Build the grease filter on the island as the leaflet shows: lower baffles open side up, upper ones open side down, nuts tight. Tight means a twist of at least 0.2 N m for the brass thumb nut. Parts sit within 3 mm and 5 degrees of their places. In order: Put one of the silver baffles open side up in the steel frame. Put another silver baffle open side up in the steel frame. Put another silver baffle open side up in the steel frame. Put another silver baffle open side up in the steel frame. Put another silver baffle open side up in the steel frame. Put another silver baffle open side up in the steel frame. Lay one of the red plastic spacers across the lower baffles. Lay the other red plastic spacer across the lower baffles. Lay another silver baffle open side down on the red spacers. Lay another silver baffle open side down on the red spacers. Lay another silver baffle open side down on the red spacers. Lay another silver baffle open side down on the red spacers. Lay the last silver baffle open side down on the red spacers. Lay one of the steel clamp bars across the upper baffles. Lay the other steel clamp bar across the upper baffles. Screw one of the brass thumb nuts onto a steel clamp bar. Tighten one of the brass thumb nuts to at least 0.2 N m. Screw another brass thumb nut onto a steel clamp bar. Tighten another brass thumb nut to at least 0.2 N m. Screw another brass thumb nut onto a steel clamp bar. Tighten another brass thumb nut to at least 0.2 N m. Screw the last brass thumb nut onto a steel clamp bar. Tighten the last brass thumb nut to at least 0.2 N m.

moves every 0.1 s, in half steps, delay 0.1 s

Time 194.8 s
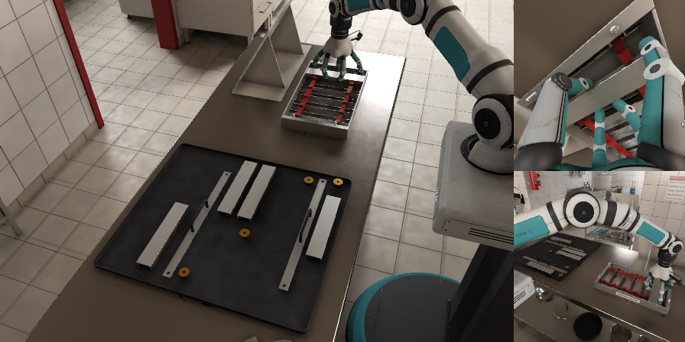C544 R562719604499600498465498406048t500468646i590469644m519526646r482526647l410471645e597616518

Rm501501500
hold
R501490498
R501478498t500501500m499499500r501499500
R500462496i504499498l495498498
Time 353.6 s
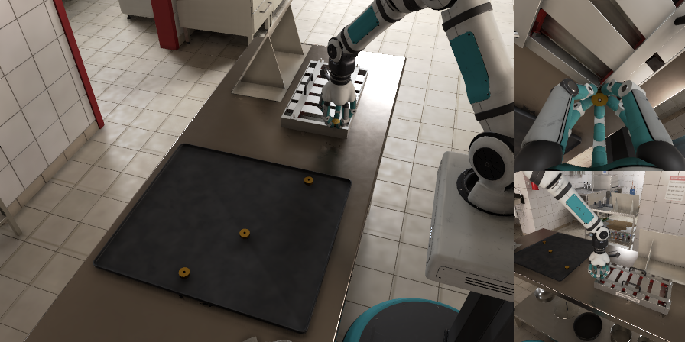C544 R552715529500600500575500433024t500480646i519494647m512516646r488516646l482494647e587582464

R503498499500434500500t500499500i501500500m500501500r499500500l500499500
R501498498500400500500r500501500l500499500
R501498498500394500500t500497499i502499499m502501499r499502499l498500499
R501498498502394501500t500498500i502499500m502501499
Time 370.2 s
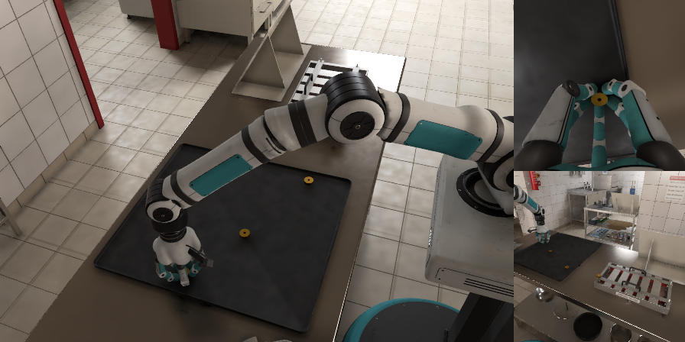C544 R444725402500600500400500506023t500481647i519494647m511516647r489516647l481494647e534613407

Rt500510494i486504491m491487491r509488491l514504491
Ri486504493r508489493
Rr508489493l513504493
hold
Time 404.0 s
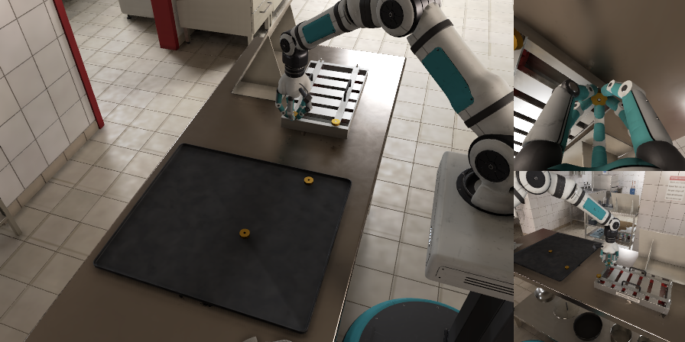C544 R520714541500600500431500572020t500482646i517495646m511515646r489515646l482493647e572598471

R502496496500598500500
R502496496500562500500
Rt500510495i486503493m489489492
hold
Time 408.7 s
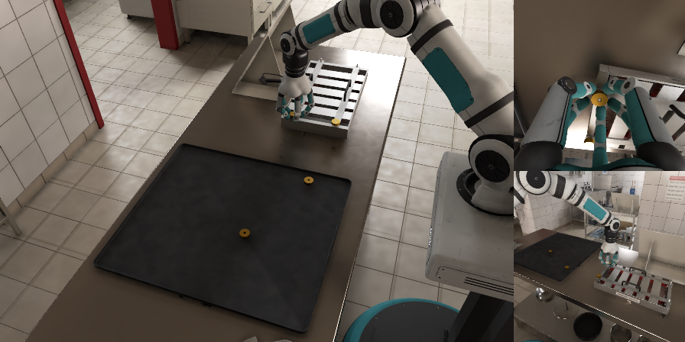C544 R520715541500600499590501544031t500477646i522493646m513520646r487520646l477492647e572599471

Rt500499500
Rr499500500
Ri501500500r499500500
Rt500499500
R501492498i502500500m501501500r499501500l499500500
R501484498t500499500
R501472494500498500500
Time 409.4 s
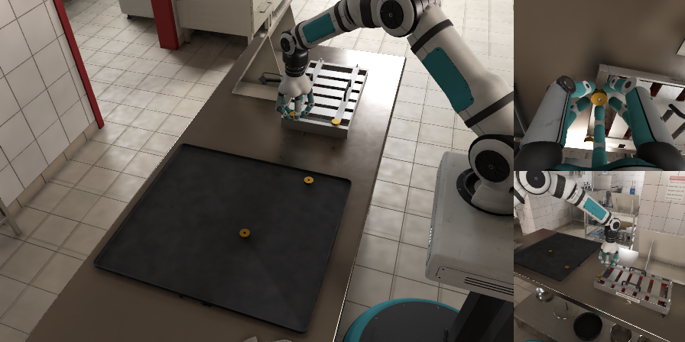C544 R520713541500600500590501544033t500475646i524492646m514520646r486520646l477492646e572598471

R498462486500494500500
R492466471500488500500
R484480453500480500500
R477492432500472500500
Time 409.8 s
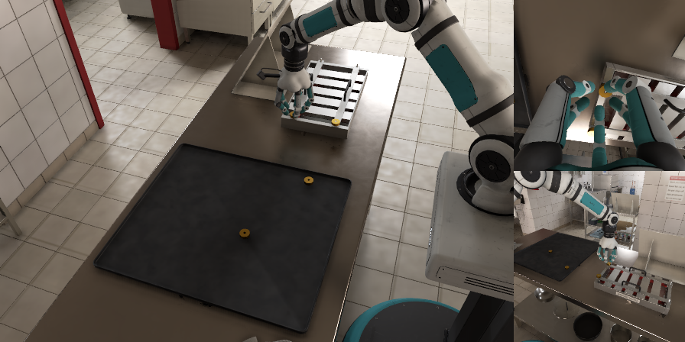C544 R519708537500600500587501549034t500475646i524492646m515520646r485520646l476492646e573594468

R470496410500462500500
R463496390500454500500
R457498376500448500500
R455498370500444500500
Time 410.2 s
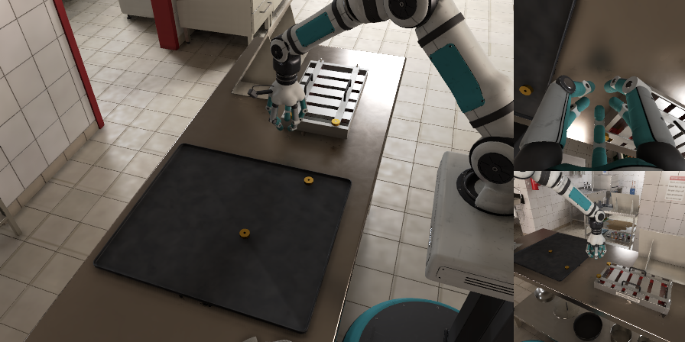C544 R510707513500600500564500577034t500475646i524492646m515520646r485520646l476492646e570585455

R453498369500444500500
R453498369500444500500
R456498369498444499500
R456498369497442501500
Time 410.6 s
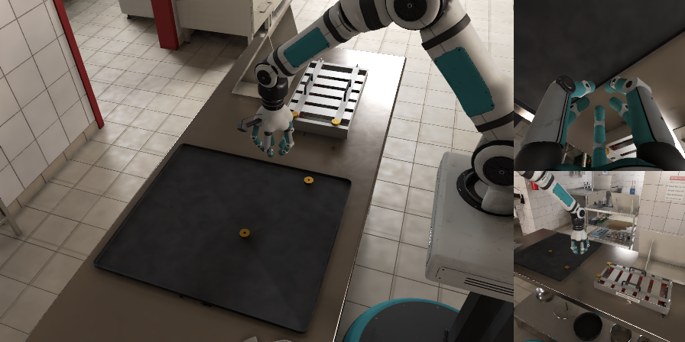C544 R500707485500600501527499596034t500475646i524492646m515520646r485520646l476492646e567580442

R455498370497442501500
R455502370500444500500
R455508370500444500500
R457518376497446501500
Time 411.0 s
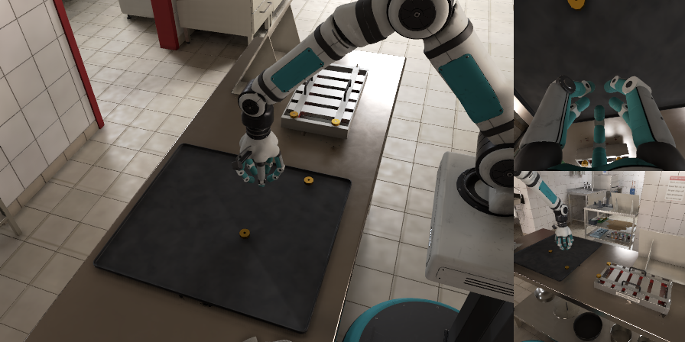C544 R490708456500600501484499599034t500475646i524492646m515520646r485520646l476492646e563579430

R460528387497450501500
R467536404497458501500
R474536421499466502500
R481526445499476502500
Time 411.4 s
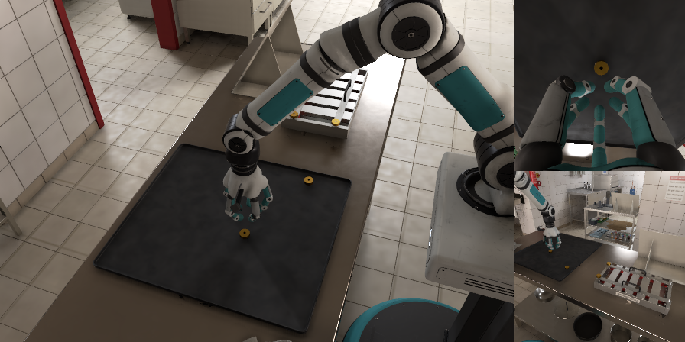C544 R483714437500600501456500590034t500475646i524492646m515520646r485520646l476492646e557582423

R489514465499484502500
R495504484
R500500496498498499500
hold
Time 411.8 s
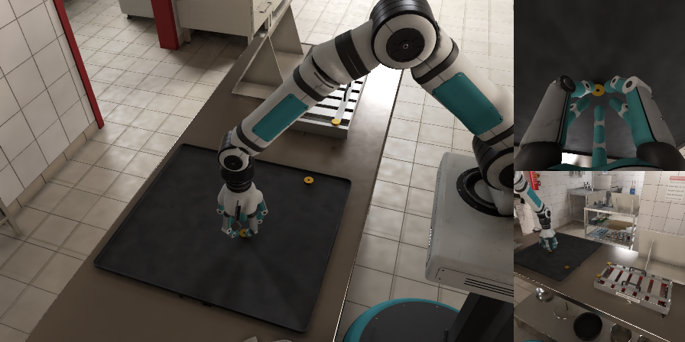C544 R480717430500600500447500585034t500475646i524492646m515520646r485520646l476492646e554585420

R504498502500500500500
hold
hold
R504502502
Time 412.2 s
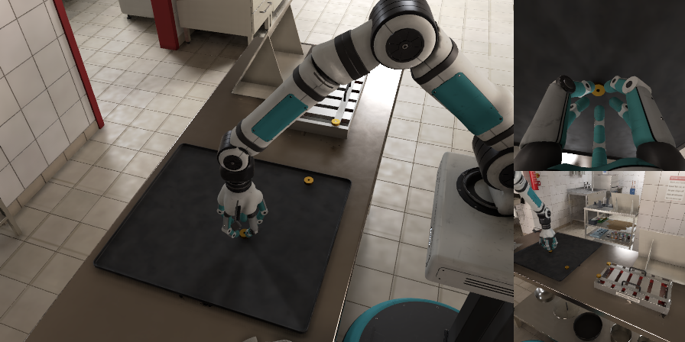C544 R480717430500600500447500585034t500475646i524492646m515520646r485520646l476492646e554585420

R506510501
R506518501499502502500
R504520502
R504520502
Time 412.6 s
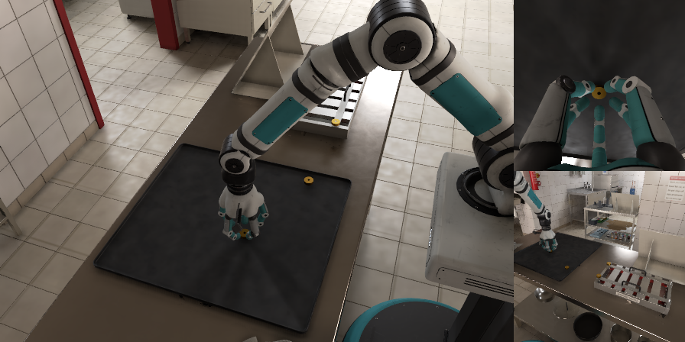C544 R481721430500600500448500585034t500475646i524492646m515520646r485520646l476492646e552586420

R502516501500500500500
R502512501
R502510501
hold
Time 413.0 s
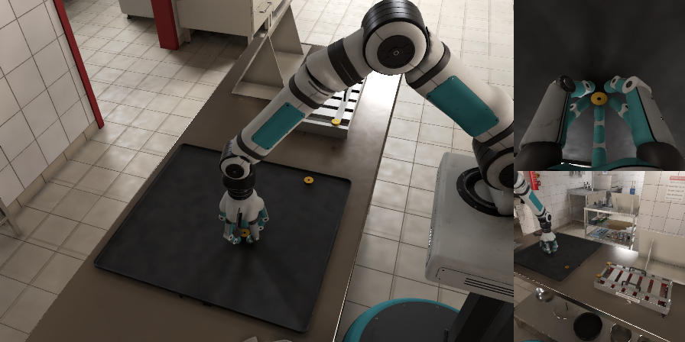C544 R481724430500600500448500585034t500475646i524492646m515520646r485520646l476492646e551588420

hold
hold
Rt500503500i497501500m498497500r502497500l503501500
Rt500504500i493502500m497496500r503496500l504501500
Rt500504500i496501500l504501500
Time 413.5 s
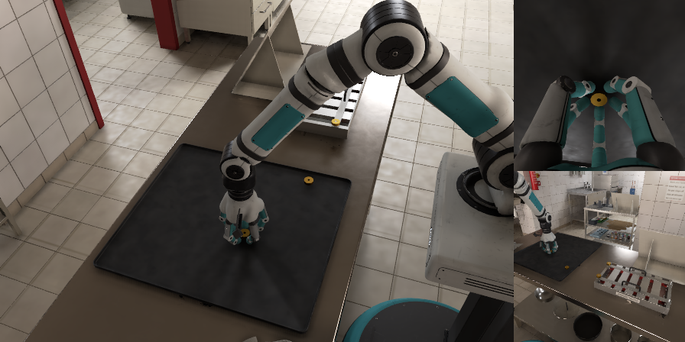C544 R480725430500600500448500585030t500477646i522493647m513519647r487519647l478493647e551588420

Rt500504500i495501500m497496500r503496500l505502500
Rt500504500i495501500m497496500r503496500l505502500
Rt500504500l501500500
Rt500502499i496501498m497496498r502496498l504502498
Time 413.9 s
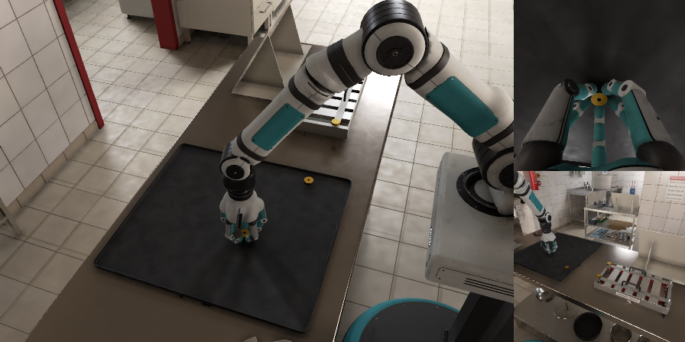C544 R480724430500600500448500585023t500481647i518494647m512516648r489516648l481493648e551588420

Rt500506496i491503494m494491494r506492494l510504494
Ri491503494r506491494l511504494
Rm494492494
Rm493493495
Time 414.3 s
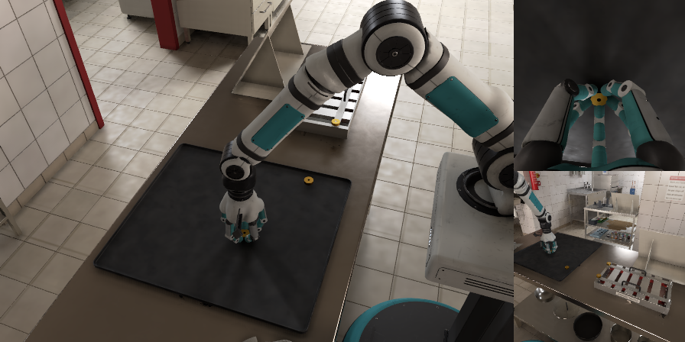C544 R480725430500600500448500585021t500481646i517494646m511514646r489515646l482493646e551588420

hold
hold
hold
hold
R504498505
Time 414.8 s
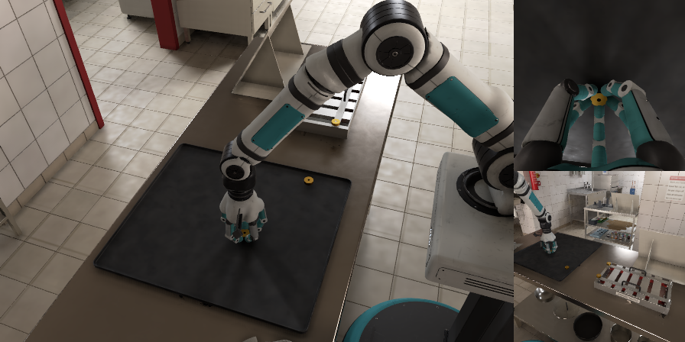C544 R480725430500600500448500585021t500481646i517495646m511515646r489515646l482493646e551588420

hold
hold
hold
R502490501
R504480502i492502495l510505494
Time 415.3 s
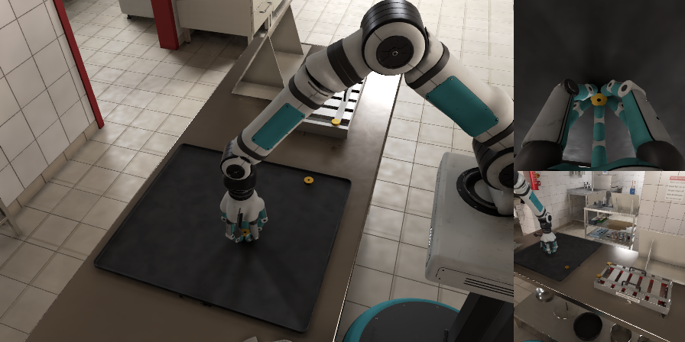C544 R481725430500600500448500585021t500481646i517495646m511515646r489515646l482493646e551588421

R505462507500496500500
R507448513500492500500
R511436526500484500500
R514432541500476500500
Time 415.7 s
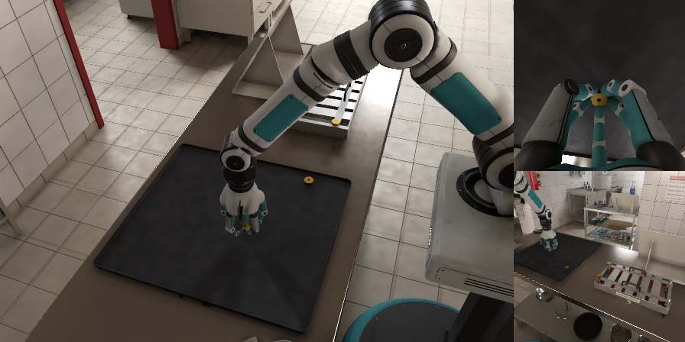C544 R481716432500600500444500583021t500481646i517494645m511515646r489515646l482493646e556582421

R520436560500464500500
R524446576500454500500t500506497i491502496m493492494r507491494l510506494
R529462592501444498500t500507496i490502495m492491493r508490493l512506493
R533476601501438498500t500508496i488502494m491490493r509489492l513507493
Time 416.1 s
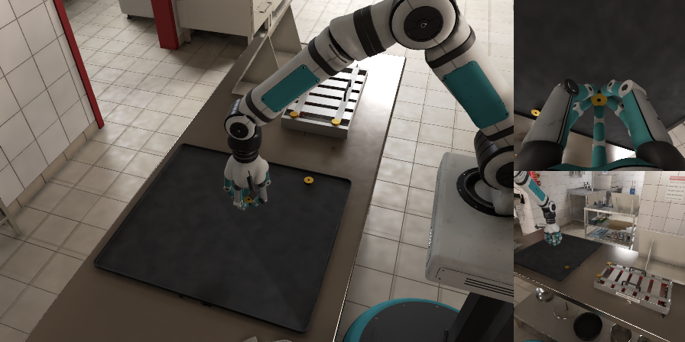C544 R485705443499600500426499567021t500481646i517494645m511515646r489515646l482493646e563578425

R535490606500434500500t500509496i488503494m489490493r509488492
R535496606500434500500t500508496m489491493l513507493
R535498606501434498500m488491493
R534498608503434499500
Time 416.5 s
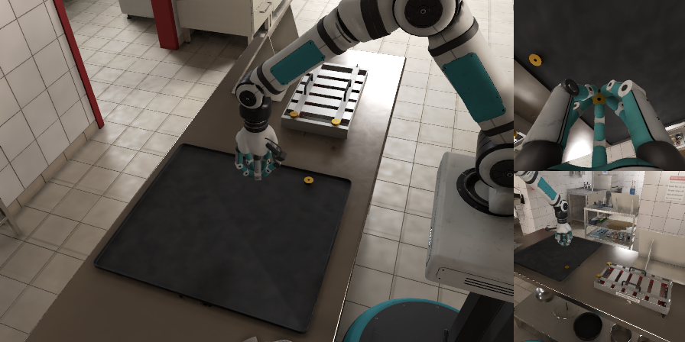C544 R492702469500600499402500519021t500482645i517495645m512514646r490515646l482493646e567578436

R534498608502432501500
R535498606500432500500
R535498606500434500500
R535498606502434501500
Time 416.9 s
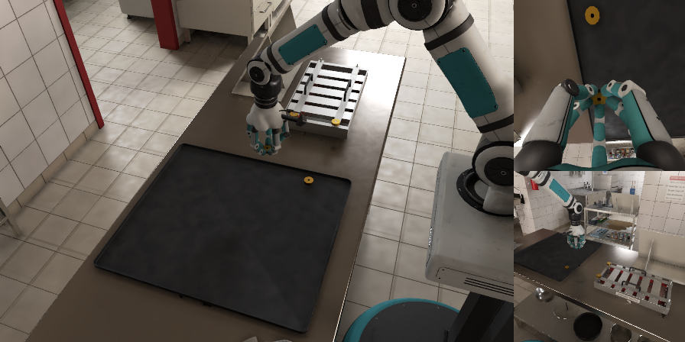C544 R499702492500600499405500470021t500482645i517495645m512514646r489515646l482493646e568581446

R535498606502434501500
R535498606503432499500i488502494m487492492r509487491l513508492
R535498606503432499500
R533498605502434501500
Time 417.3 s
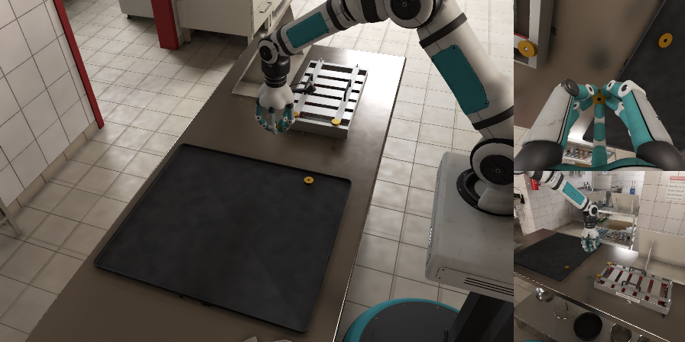C544 R506702515500600500431500428021t500482645i517495645m511514646r489515646l482493646e570587457

R534498603500434500500
R533498605502434501500
R533498605502434501500
R534498603502434501500
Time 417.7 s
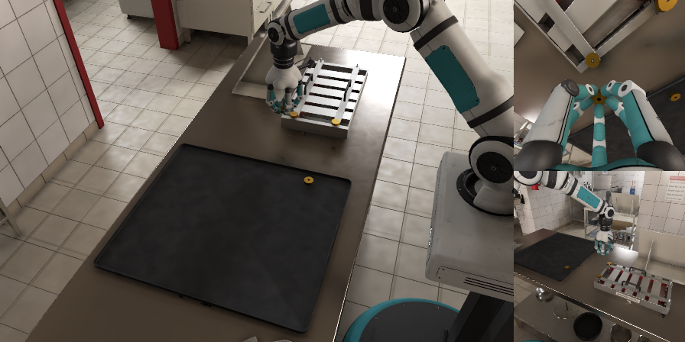C544 R512702535500600499467499405021t500482645i516495645m511514646r489515646l482493646e571593466

R531498595502438501500i489501495
R528498585502446501500
R523502568503456499500
R518504552503466499500
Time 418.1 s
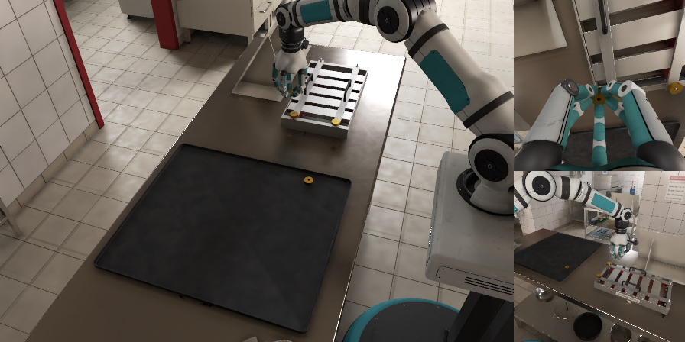C544 R518702556500600499512499401021t500482645i516495645m511514646r489515646l482493646e572605477

R512504533502476501500
R509504518502486501500t500506497i492500496m489494494r508489492l511508494
R505500507t500504498i494499497m490496495r507491494l508507495
R502498501r508490493l509507494
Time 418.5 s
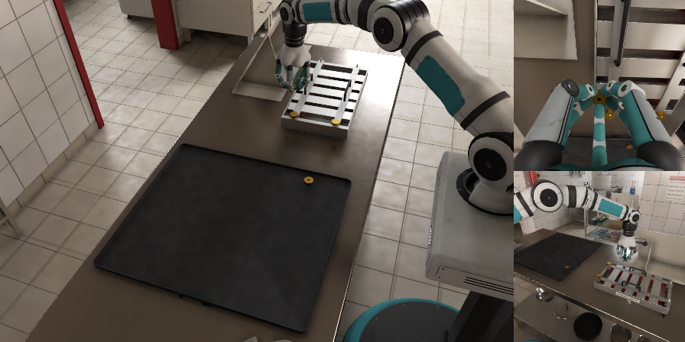C544 R521703565500600500531500405021t500482645i517494646m511514646r489515646l482493646e573613481

R501496498500500500500r508489493
hold
hold
hold
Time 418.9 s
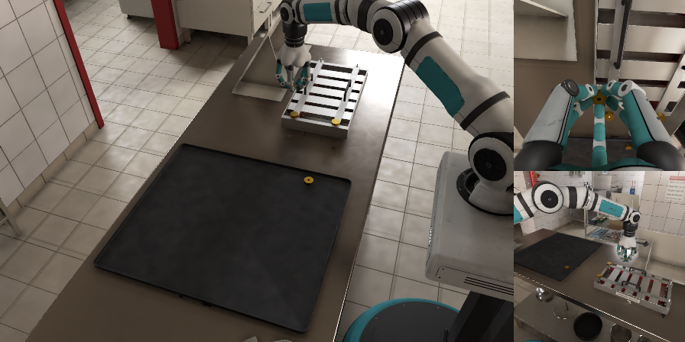C544 R521703566500600500531500405021t500482646i517494646m511515646r489515646l482494646e573613482

hold
R500496496
R498496495
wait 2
R502498496
hold
B500497500
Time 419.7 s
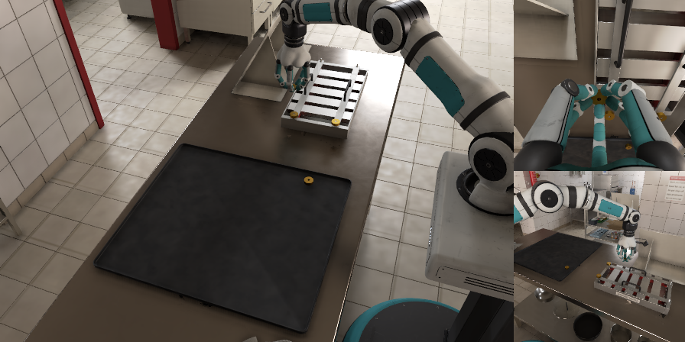C544 R521703565500600500531500405021t500482646i517494646m511515646r489515646l482494646e573613481

B499490500
B497480499
B496469499
B495459499
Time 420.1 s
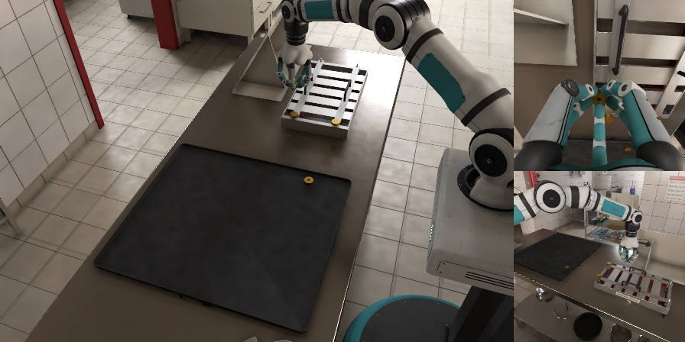C544 R524703570500600500531500405021t500482646i517494646m511515646r489515646l482494646e575613485

Ri494500498m490495495r508489492l509508495 B494451499
B493446499
B493443499
B493442499
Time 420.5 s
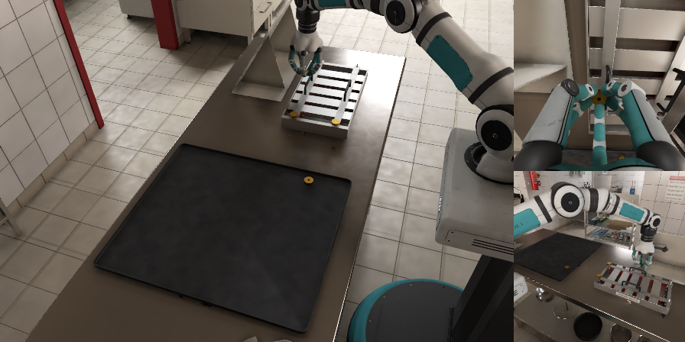C544 R536703592500600500531500405021t500482646i517494646m511515646r489515646l482494646e588613508

B493442498
B493445498
B493451499
B494458499
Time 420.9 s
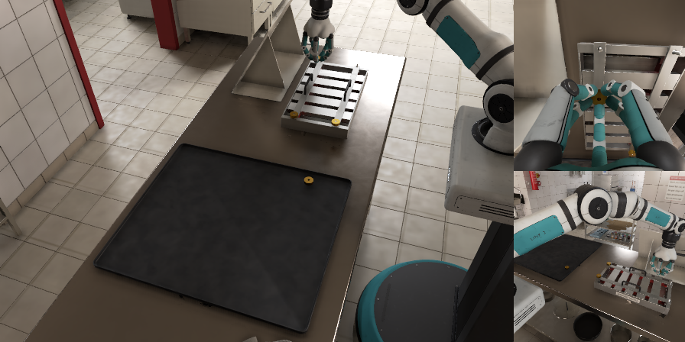C544 R548703614500600500530500405021t500482646i517494646m511515646r489515646l482494646e599613530

B496466499
B497476499
B498488500
hold
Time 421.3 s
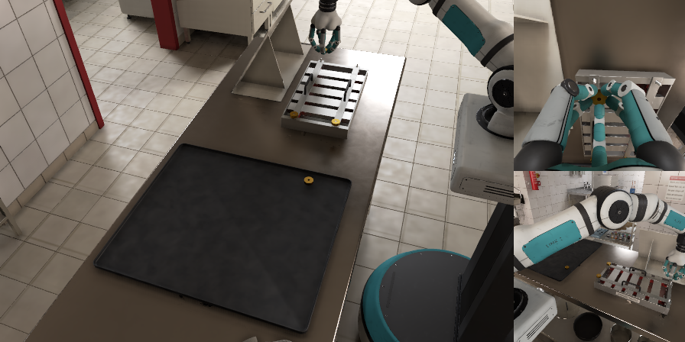C544 R554703624500600500530500405021t500482646i517494646m511515646r489515646l482494646e605613539

hold
hold
hold
hold
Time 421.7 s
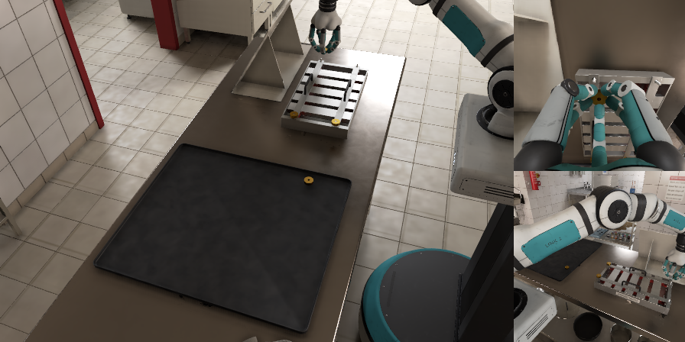C544 R554703623500600500530500405021t500482646i517494646m511515646r489515646l482494646e605613539

hold
hold
hold
R500502500
R497506501
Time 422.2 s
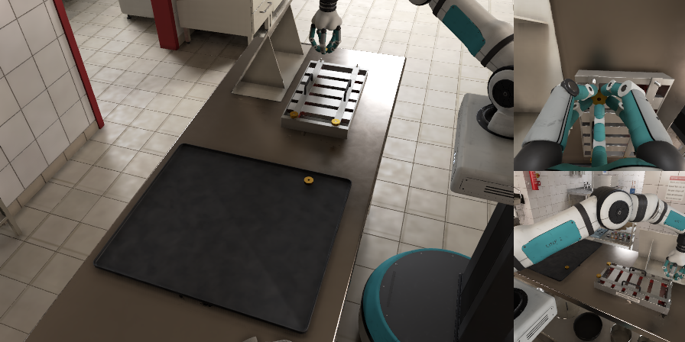C544 R554703624500600500530500405021t500482646i517494646m511515646r489515646l482494646e605613539

R497508501
R497508501
R498508499
R497508501
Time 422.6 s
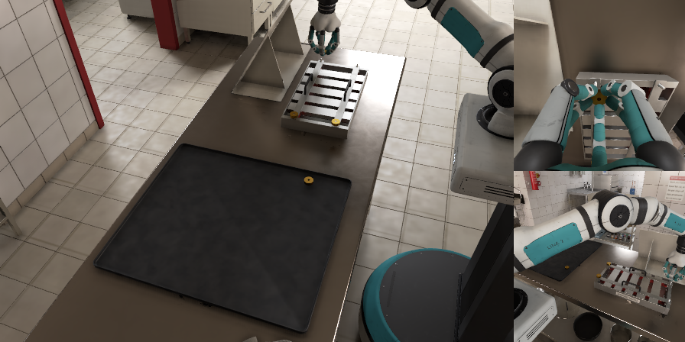C544 R553706624500600500530500405021t500482646i517494646m511515646r489515646l482494646e604616540

R497506501
R497508501
R497508501
R497508501
